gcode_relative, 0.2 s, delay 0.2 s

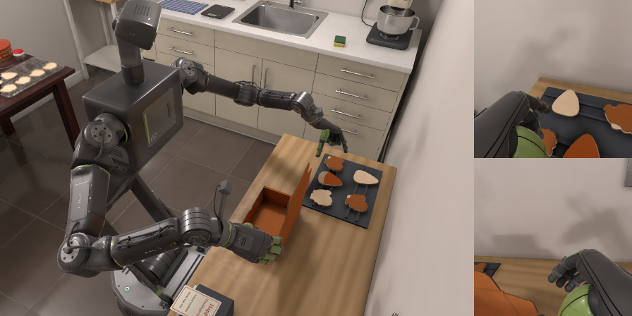R 564 -221 242, 7 70 -71, 99 -10 0, 47, tips 15 17 124, 21 78 125, 4 79 125, -12 79 122, -27 81 109. L 619 334 121, 30 -37 -88, -77 -64 0, 69, tips 15 10 124, 15 -103 124, 6 -44 74, -10 -40 66, -22 -39 60. Base. Camera 724 -776 1012, -30 68 -66, 90 43 3

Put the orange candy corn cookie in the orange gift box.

T1 G91 G1 X0.0 Y0.0 Z0.0 A0.0 B0.0 C0.0 S45.6
T1 M100 (thumb) 0.0 -11.3 1.7
T1 M100 (index) 0.0 4.8 1.1
T2 G91 G1 X-0.1 Y-0.7 Z-1.7 A-0.2 B-0.1 C0.5 S68.7
